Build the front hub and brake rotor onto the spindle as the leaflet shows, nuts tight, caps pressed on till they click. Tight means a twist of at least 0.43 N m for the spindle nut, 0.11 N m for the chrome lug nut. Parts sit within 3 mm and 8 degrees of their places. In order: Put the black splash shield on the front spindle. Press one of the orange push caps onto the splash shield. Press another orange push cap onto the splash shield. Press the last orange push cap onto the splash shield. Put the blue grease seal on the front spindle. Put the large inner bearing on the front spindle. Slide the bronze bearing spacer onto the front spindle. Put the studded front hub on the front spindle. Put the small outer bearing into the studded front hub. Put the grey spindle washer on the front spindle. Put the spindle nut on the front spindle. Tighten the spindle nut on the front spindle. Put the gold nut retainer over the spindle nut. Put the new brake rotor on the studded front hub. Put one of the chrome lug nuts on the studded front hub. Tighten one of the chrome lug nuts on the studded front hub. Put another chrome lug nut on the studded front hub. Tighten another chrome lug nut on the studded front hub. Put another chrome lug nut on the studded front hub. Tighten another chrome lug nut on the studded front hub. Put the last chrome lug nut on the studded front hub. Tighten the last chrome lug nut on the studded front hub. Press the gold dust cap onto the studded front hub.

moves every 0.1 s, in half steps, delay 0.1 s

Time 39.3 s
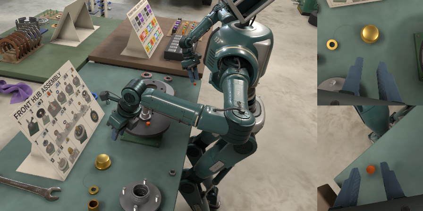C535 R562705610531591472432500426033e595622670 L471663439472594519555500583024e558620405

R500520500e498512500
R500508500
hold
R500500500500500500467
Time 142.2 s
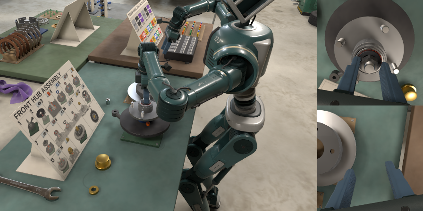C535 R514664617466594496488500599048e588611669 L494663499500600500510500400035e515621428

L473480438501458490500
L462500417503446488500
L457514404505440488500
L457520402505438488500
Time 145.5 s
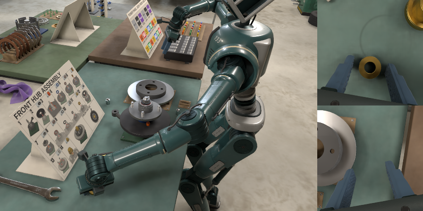C535 R514664617466594496488500599048e588611669 L452708417480591537589501546051e530632417

hold
hold
hold
hold
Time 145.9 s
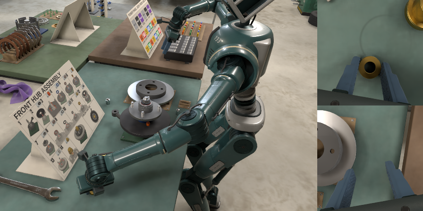C535 R514664617466594496488500599048e588611669 L452708417480591537589501546033e530632417

hold
hold
L502480504
L505460510500502500500
L514446527500514500500
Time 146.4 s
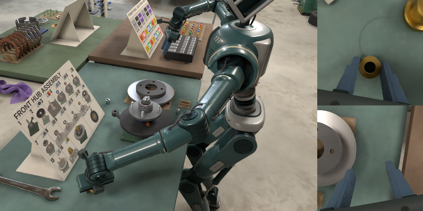C535 R514664617466594496488500599048e588611669 L452704418480591537589501545033e532630415

L524446552502526498500
L536446573500536498500
L544446586500542500500
L545448590502542500500
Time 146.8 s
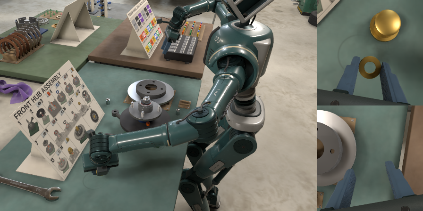C535 R514664617466594496488500599048e588611669 L460692433490591540597501523033e538625411

L547450590502542498500
L547448592502544498500
L547448592502544498500
L547448592500544498500
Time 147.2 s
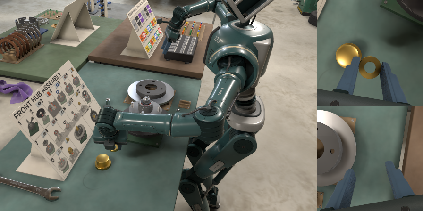C535 R514664617466594496488500599048e588611669 L468683449502591542600500495033e540623410

L547448592500544500500
L547448592502546500500
L547448590502544498500
L545450590502542498500e460496519
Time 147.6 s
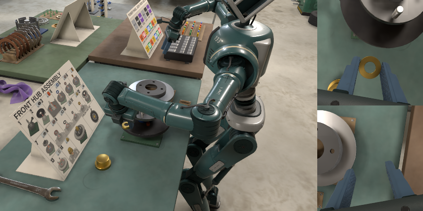C535 R514664617466594496488500599048e588611669 L479672469515591539593500463033e537623412

L545450590502544498500e454490525
L545448588500544500500e449494532
L544450586500542500500e443496540
L540456579500540498500e445492540
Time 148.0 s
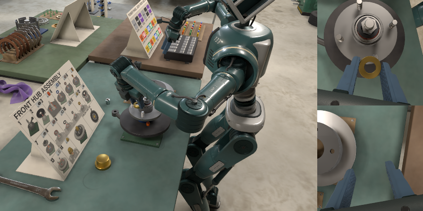C535 R514663617466594496488500599048e589612669 L489661488527591532576500436033e528622417

L535466569502536498500e448494544
L524494548502524500500
L512520523
L506520506500502498500
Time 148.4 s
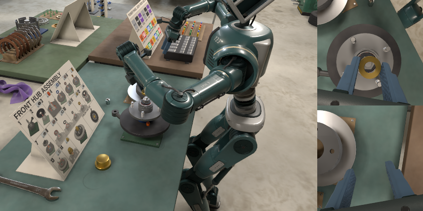C535 R514664617466594496488500599048e588611669 L495658500533591525561500421033e518622425

hold
L500502500500500500500
hold
L500502500
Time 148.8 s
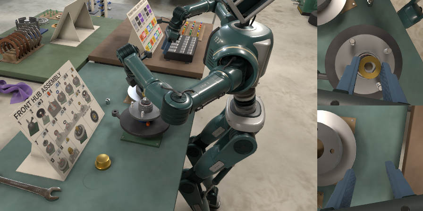C535 R514664617466594496488500599048e589611669 L495659501534591525560500420033e518622425

L498510500
L498520500
L498524500
L500522500
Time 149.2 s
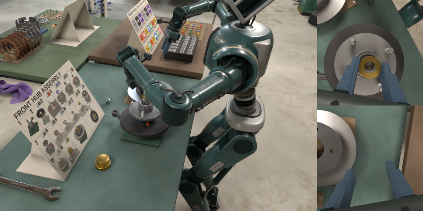C535 R514664617466594496488500599048e589611669 L495662501534591525560500420033e518623425

L500522500
L500520500
L500512500
hold
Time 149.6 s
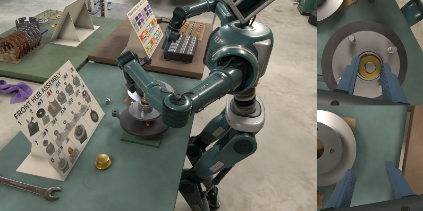C535 R514663617466594496488500599048e589611669 L495666501534591526560500420033e518624425

hold
L500504500500500500510
L500502500500500500509
L500500500
hold
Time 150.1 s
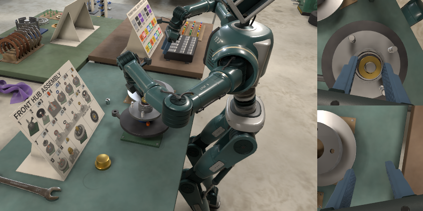C535 R514664617466594496488500599048e589611669 L495666501534591526560500420042e518625425

hold
hold
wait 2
R489516485500510498460 L502480506
R479534466500520494460 L501464514500494500460
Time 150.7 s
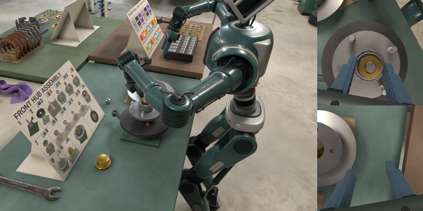C535 R514664617466594496488500599048e589611669 L495666501534591526560500420042e518624425

R466554445501528492460 L497466536498468502460
R459566433501534492467 L496476558496438504460
R461568437501536492500e383504451 L494486576494418504500e489484515
R470564448499530492500e406510451 L493494586494408504500e476482524
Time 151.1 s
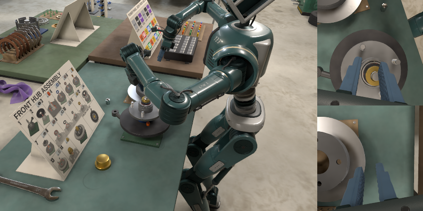C535 R506676605472596503511500599011e562611661 L494659510523592532582500443019e515621427

R482556469498518496500 L493500588494406504500e465486537
R491546485 L495502586494406504500e458486551
R498528496 L496512580494406502500e453486565
L494522572494406500500e452484575
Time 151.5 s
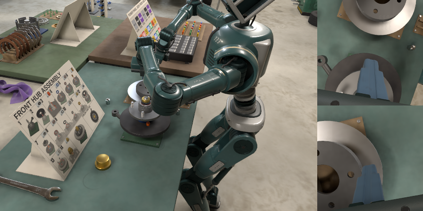C535 R503687599475597506523500597000e554614657 L493659528497594535600500507000e507618438

L495538564494404498500
L498550558494404498500
L498562550494404496500
L499570544496404496500
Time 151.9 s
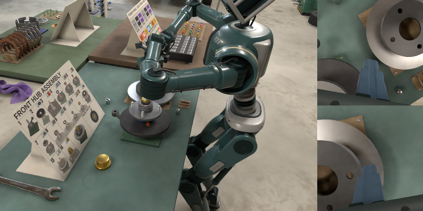C535 R503687599475597506522500597000e555614657 L492668542479595521572500569000e497619458

L501570536498416496500
L502566528498432496500
L501554514498460498500
L502544506
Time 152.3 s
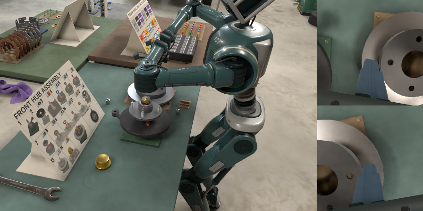C535 R503687599475597506522500597000e555614657 L492683549475597506524500597000e494626472

L500526502502498500500
hold
L500500500
hold
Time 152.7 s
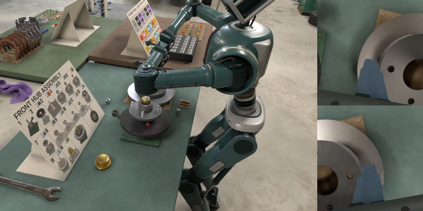C535 R503687599475597506522500598000e555614657 L492687549475597506522500598000e495628472

R500502500
R500508494 L502506506
R501516490 L501516510
R501524492 L501524510
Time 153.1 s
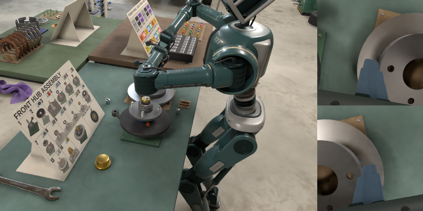C535 R503688598475597506522500598000e554615656 L493688550475597506522500598000e495629473

R500528496 L502528504
R500530498 L500530500
R502530500 L500528498
R500528500 L500528500
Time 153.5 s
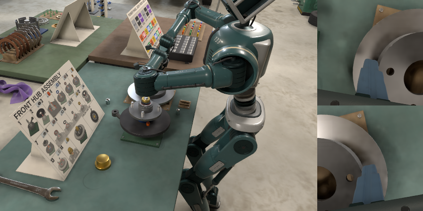C535 R503694597475597506522500597000e552617656 L493693551475597506522500598000e495632474

R500528500 L502528500e502508504
R500520496 L502520504
R499510492 L501508510
R497502488 L503504512
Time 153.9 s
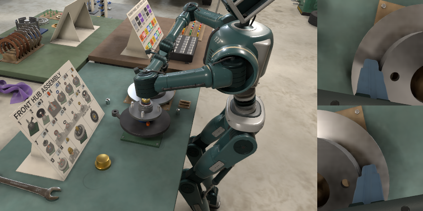C535 R503699597475597506522500597000e551620655 L493699551475597506522500598000e495633475

R497500488 L503502512
R497500488 L503500512
R495500482 L505500518
R494500475 L506500525
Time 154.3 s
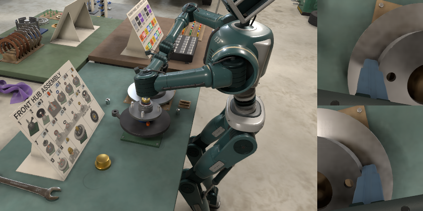C535 R503700596475597507523498597000e549621653 L493699552474597504521501598000e495634477

R494500471 L506500529
L508500531
R492500469
hold
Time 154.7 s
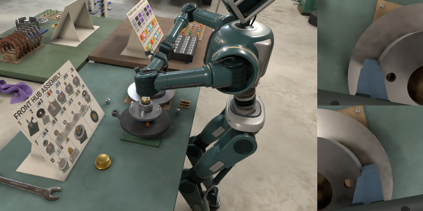C535 R503700596476597509524497597000e549621653 L493699552474597502520504598000e495634478

hold
R492486469 L508486531
R492470469 L506470531
R493450467 L506452527
R493432463e494466494 L508432523
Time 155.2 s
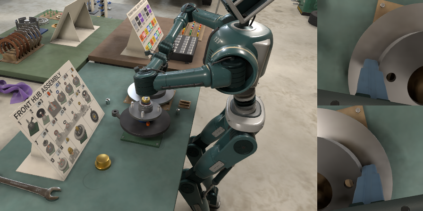C535 R502699596477597510524496597000e549620653 L492698552475597501520504598000e495633478

R495426458e491462489 L513424517
R494424453e489464487 L509424513
R490416443e485462485 L508416503510502501500
R489408433491494507500e478458474 L509406493
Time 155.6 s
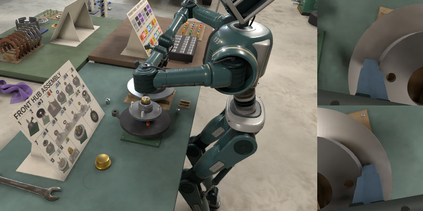C535 R502687593478597510524496597000e548613651 L492687549475597501520504598000e494626474

R490402425 L507400483
R490400421492494505500 L506400478512502501500
R488402417 L506402476
R491406415 L506406474510502501500
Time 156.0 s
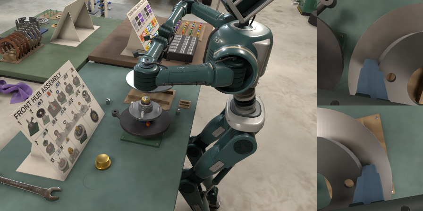C535 R501671584478597509522496597000e543605645 L492671540475597501519504598000e496618464

R489412407491494507500 L507412464
R490422397 L505422456510502501500
R491438387e460460423 L504438446510500501500
R491452381492494505500 L503452440
